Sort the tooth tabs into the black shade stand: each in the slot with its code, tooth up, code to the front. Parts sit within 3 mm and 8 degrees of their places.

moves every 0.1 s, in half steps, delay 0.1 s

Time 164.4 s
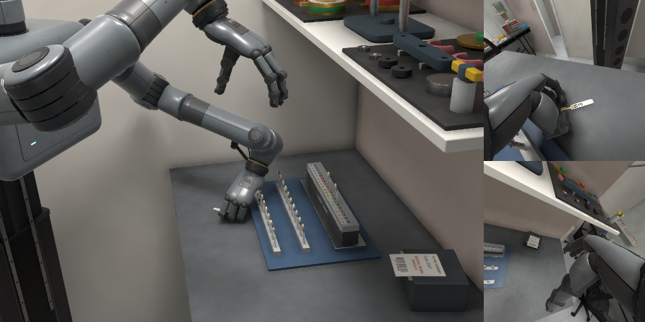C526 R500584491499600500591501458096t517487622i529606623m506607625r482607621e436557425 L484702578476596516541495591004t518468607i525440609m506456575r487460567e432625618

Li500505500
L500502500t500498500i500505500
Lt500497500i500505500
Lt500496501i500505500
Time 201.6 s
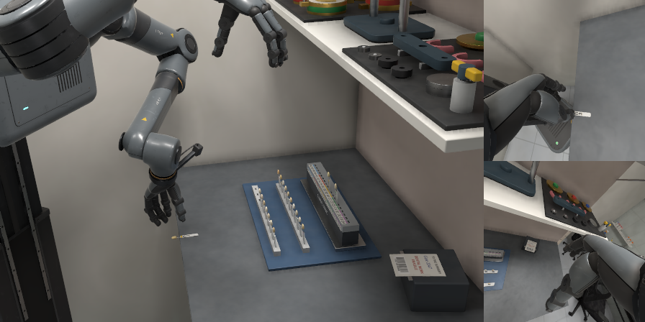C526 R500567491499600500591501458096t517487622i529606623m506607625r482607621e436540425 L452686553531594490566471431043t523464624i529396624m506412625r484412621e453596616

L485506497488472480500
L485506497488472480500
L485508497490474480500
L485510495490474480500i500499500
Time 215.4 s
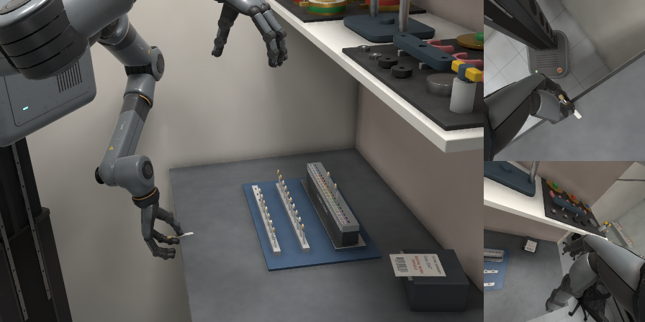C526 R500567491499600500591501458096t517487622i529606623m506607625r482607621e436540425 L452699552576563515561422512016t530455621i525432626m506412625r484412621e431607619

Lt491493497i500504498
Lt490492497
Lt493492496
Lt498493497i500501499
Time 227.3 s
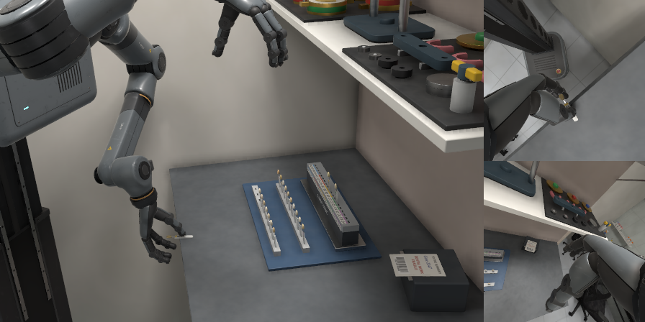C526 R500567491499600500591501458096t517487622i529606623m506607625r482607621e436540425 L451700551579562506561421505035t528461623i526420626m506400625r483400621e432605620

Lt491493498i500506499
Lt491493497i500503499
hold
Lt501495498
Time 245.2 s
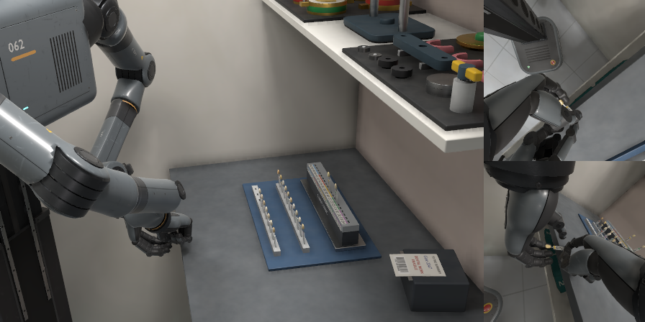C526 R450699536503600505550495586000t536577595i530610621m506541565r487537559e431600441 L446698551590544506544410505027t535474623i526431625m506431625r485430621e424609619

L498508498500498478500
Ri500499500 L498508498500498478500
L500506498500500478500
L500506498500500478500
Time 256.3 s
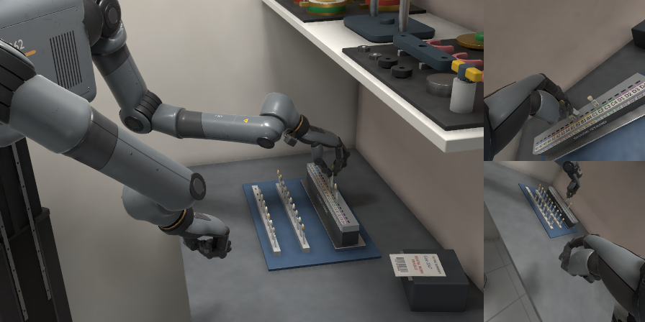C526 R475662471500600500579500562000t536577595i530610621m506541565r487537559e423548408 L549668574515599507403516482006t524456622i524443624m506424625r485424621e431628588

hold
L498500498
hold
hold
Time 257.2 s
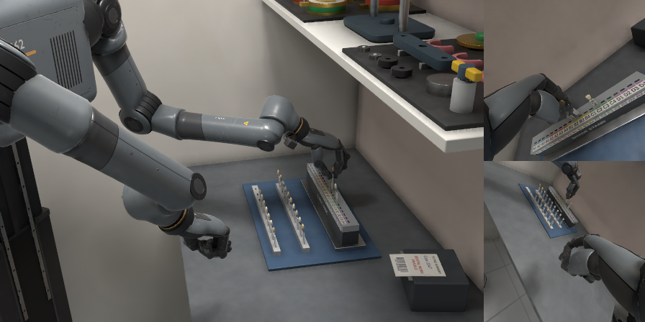C526 R475662471500600500579500562000t536577595i530610621m506541565r487537559e423548408 L549670574515599507403516482006t524456622i524443624m506424625r485424621e431629588

L500510500
L500510500
L500512500
L500512500
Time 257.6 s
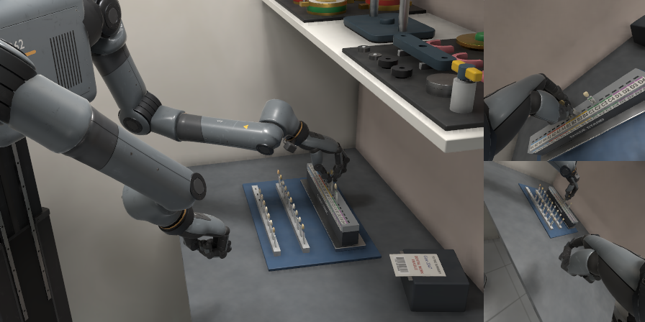C526 R475662471500600500579500562000t536577595i530610621m506541565r487537559e423548408 L549672574515599506403516482006t524456622i524443624m506424625r485424621e431629587

L500510500
L500510500
L500510500
L500506500
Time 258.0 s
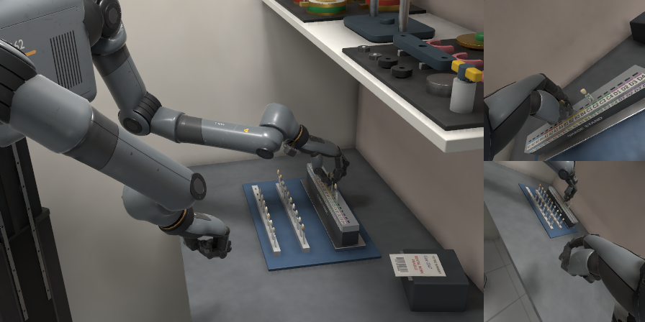C526 R475662471500600500579500562000t536577595i530610621m506541565r487537559e423548408 L549675574515599506403516482006t524456622i524443624m506424625r485424621e431629586

hold
hold
Lt499517503i501494500
Lt500519503
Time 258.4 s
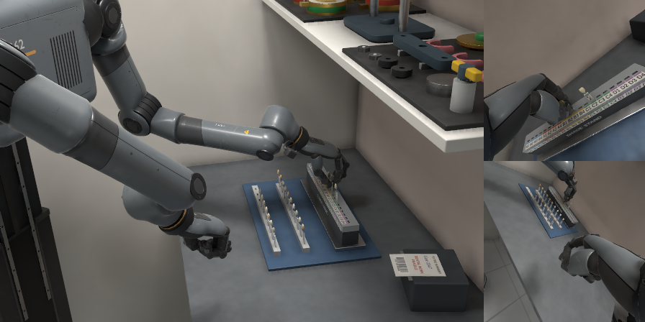C526 R475662471500600500579500562000t536577595i530610621m506541565r487537559e423548408 L549676574515599507403516482006t524456622i524443624m506424625r485424621e431629586

Lt501519502i501494500
Lt499511500i501494500
Lt499500500i500498501
Lt499496500
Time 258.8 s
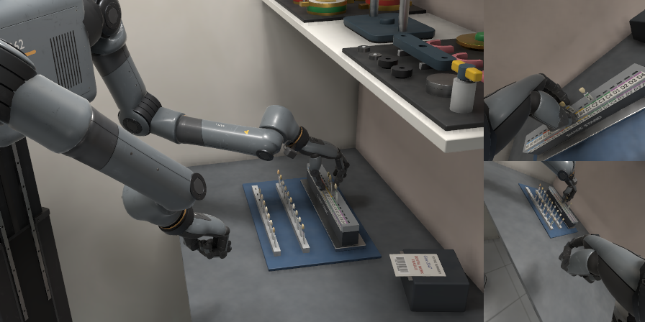C526 R475662471500600500579500562000t536577595i530610621m506541565r487537559e423548408 L549676574515599507403516482029t524476624i525436624m506424625r485424621e431629586

Lt500495500i500501500
hold
Lt500498500
hold
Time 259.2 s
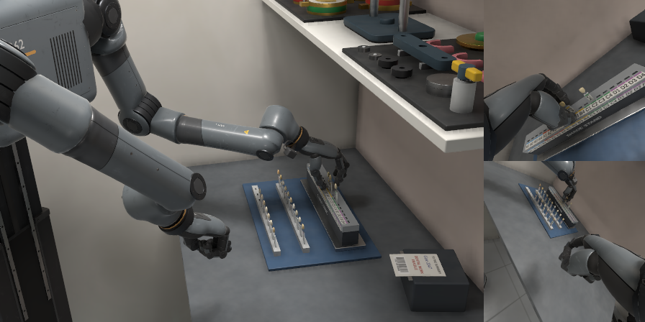C526 R475662471500600500579500562000t536577595i530610621m506541565r487537559e423548408 L549676574515599507403516482024t524471624i525436625m506424625r485424621e431629586

hold
L500480500
L496458501498500502500
L476442505
L451442508499500504500e463496530
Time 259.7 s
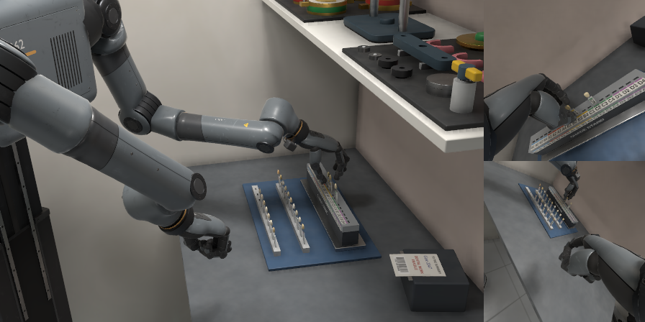C526 R475662471500600500579500562000t536577595i530610621m506541565r487537559e423548408 L549671574515599506403516482024t524470624i525436625m506424625r485424621e431629587

L421474514497500505500e434498529
L402510518497500505500e411498522
L396532519497500505500e399494514
L397540516497500505500e400488510
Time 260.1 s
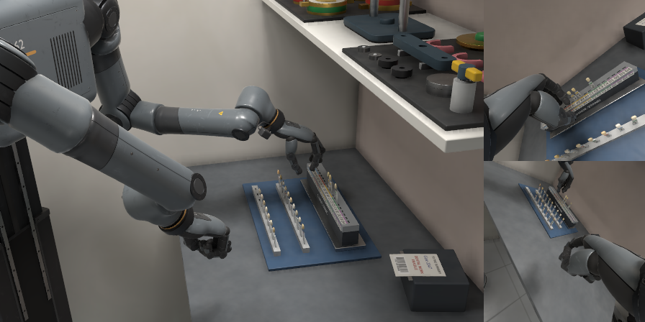C526 R475662471500600500579500562000t536577595i530610621m506541565r487537559e423548408 L530666577512599504403512481024t523470624i525436625m506424625r485424621e417628593

L399544516497498505500e401484505
L405540517
L425530513498500502500
L447522509496500503500
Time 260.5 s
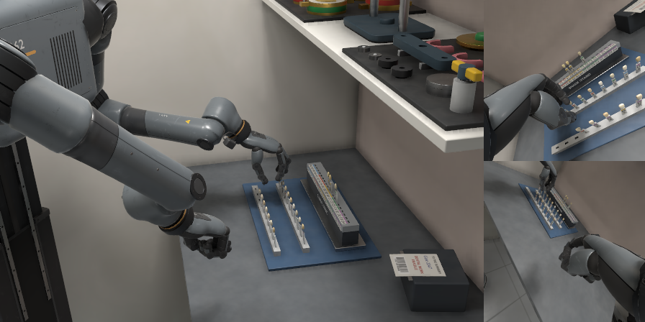C526 R475662471500600500579500562000t536577595i530610621m506541565r487537559e423548408 L509675581510600503402510480024t523470624i525436625m506424625r485424621e396625594

L475512505498500502500
L494504501
hold
hold
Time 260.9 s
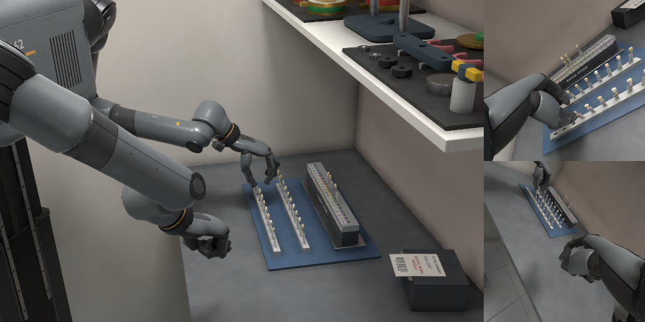C526 R475662471500600500579500562000t536577595i530610621m506541565r487537559e423548408 L504677582509600502402509481024t523470624i525436625m506424625r485424621e389623594

L500512500
L498526500
L500536500
L502542500
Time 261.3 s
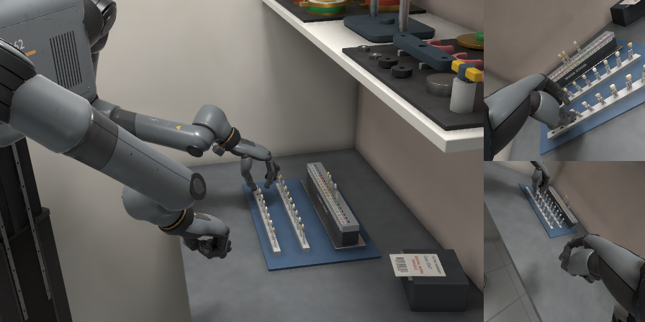C526 R475662471500600500579500562000t536577595i530610621m506541565r487537559e423548408 L504681582508600502402509481024t523470624i525436625m506424625r485424621e389623593

L502538498
L500530498
L498516500
hold
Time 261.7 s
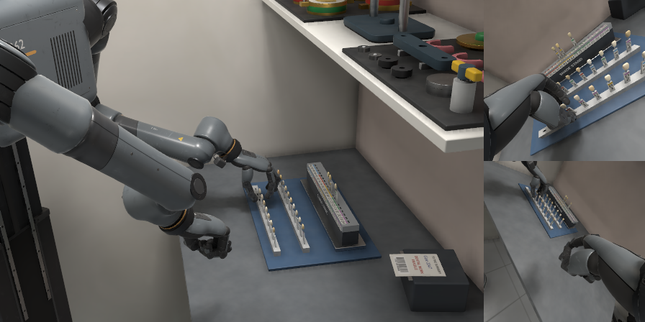C526 R475662471500600500579500562000t536577595i530610621m506541565r487537559e423548408 L504688581508600502402508480024t523470624i525436625m506424625r485424621e390625591

hold
hold
Lt500490499i499506500
Lt500486498i499508499
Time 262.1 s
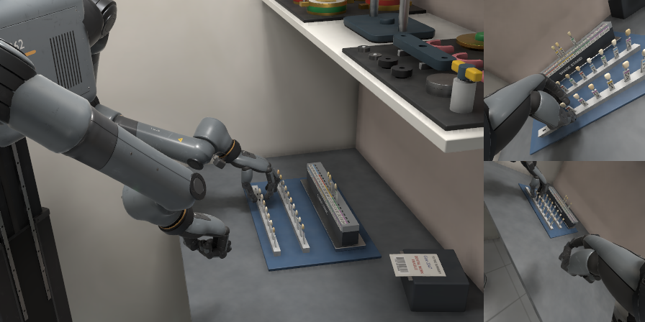C526 R475662471500600500579500562000t536577595i530610621m506541565r487537559e423548408 L504688582508600502402509480023t523470624i525436625m506424625r485424621e390625590

L500500500i499509499
Li499509498
Lt501496499i499510497
Lt501494498i499512495
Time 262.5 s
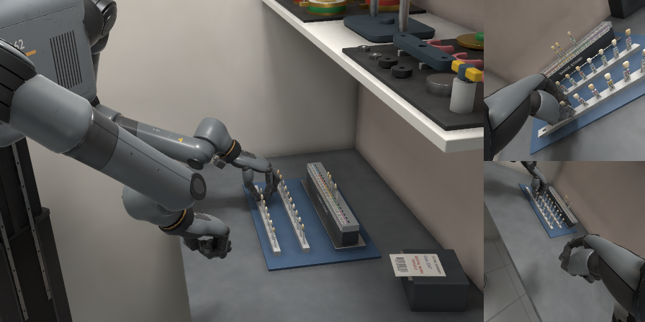C526 R475662471500600500579500562000t536577595i530610621m506541565r487537559e423548408 L504688582508600502402509480009t523459623i524444624m506424625r485424621e390625590

Lt502492496i499513494
Li499513494
Lt502489496i499513494
Lt502484494
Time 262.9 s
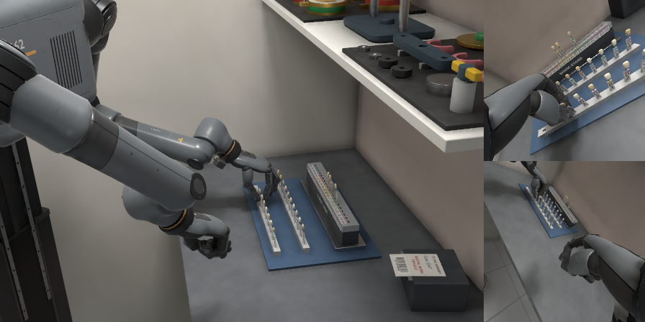C526 R475662471500600500579500562000t536577595i530610621m506541565r487537559e423548408 L504688582508600502402509480009t524461623i524447623m506424625r485424621e390625590

hold
hold
L500478500
L500454500
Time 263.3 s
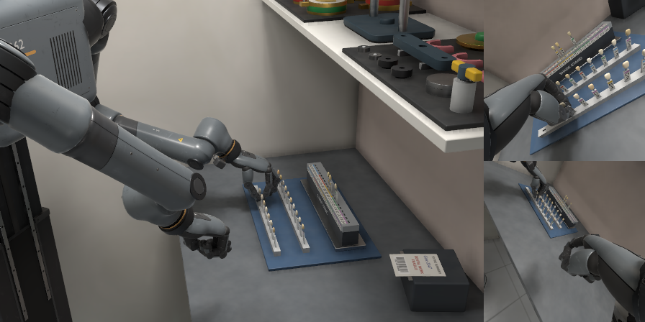C526 R475662471500600500579500562000t536577595i530610621m506541565r487537559e423548408 L504688582508600502402508480008t524460623i524446623m506424625r485424621e390625590

L500426502
L507404505e505486536
L534412516
L563438530
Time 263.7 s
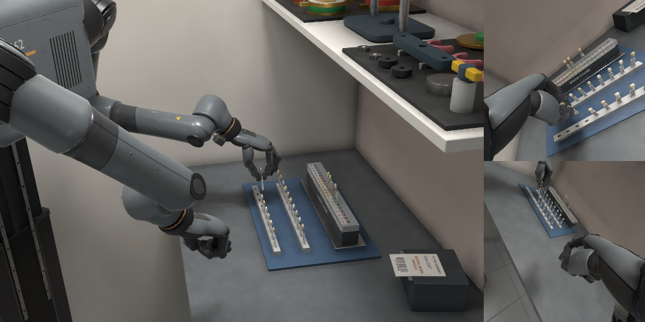C526 R475662471500600500579500562000t536577595i530610621m506541565r487537559e423548408 L506671582509600502402509480008t524460623i524446623m506424625r485424621e389622595

L587466540
L599490546
L601500545
L598500542500500500500
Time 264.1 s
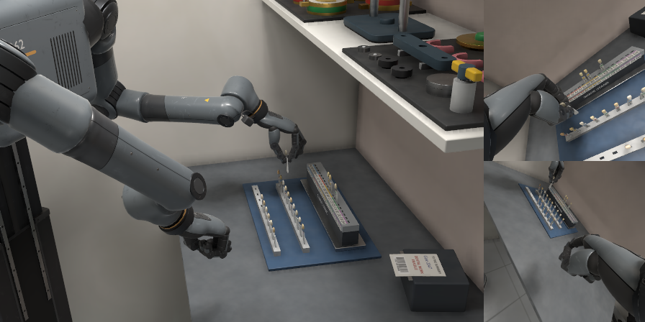C526 R475662471500600500579500562000t536577595i530610621m506541565r487537559e423548408 L525665591508600502402508480008t524460623i524446623m506424625r485424621e406623602

L586498530
L569502521
L553514512
L538526505
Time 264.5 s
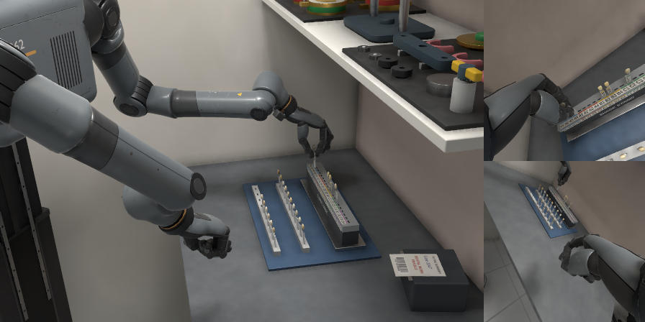C526 R475662471500600500579500562000t536577595i530610621m506541565r487537559e423548408 L543665597508600501402508481008t524460623i524446623m506424625r485424621e425623603

L518526500
L504520501
L500510500
hold
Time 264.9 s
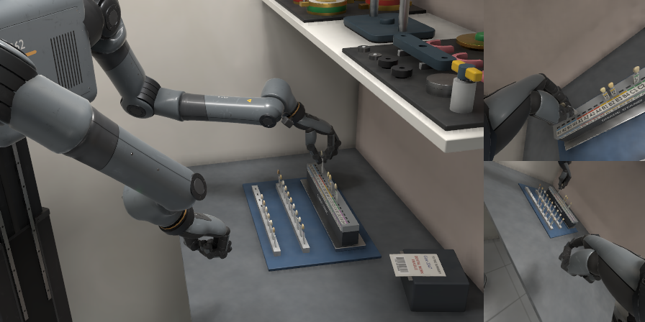C526 R475662471500600500579500562000t536577595i530610621m506541565r487537559e423548408 L546670598508600501402508481008t524460623i524446623m506424625r485424621e429623601

hold
hold
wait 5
L498502500
L498504502
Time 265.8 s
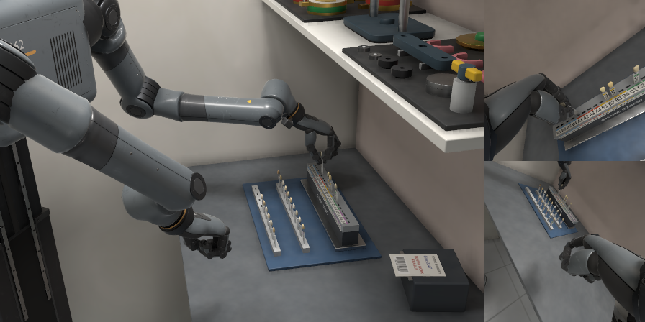C526 R475662471500600500579500562000t536577595i530610621m506541565r487537559e423548408 L546670597508600501402508481008t524460623i524446623m506424625r485424621e429623600

L498508502
L498510502
L500510500
L500512500
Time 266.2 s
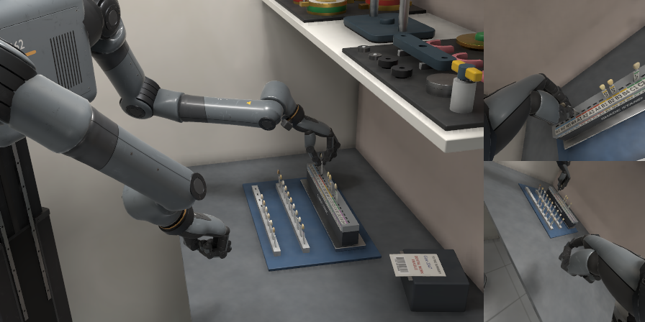C526 R475662471500600500579500562000t536577595i530610621m506541565r487537559e423548408 L546672598508600501402508481008t524460623i524446623m506424625r485424621e429623600

L500512500500500502500
L500510500
L502510500
L500512500
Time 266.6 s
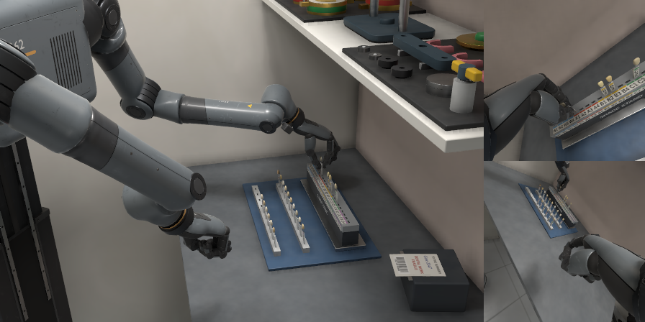C526 R475662471500600500579500562000t536577595i530610621m506541565r487537559e423548408 L546674598507600502402507481008t524460623i524446623m506424625r485424621e430623600

L500510500
L500506500
hold
L500500500
